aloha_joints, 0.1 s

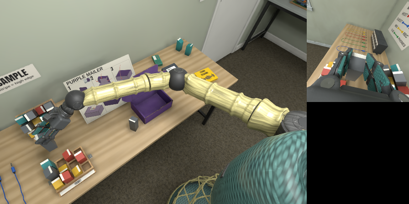R joints 76 9 103 73 89 38 -18, 893 326 290, 25 82 -51, 95 -30 -1, 39. Torso joints 741. Base. Camera 332 303 1053, 31 -47 -83, -80 -60 4
[1.324, 0.155, 1.799, 1.270, 1.562, 0.672, -0.310, 0.35, 0.741, 0.000, 0.000, 0.000]

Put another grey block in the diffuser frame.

[1.310, 0.127, 1.788, 1.270, 1.563, 0.663, -0.326, 0.27, 0.741, 0.000, 0.000, 0.000]
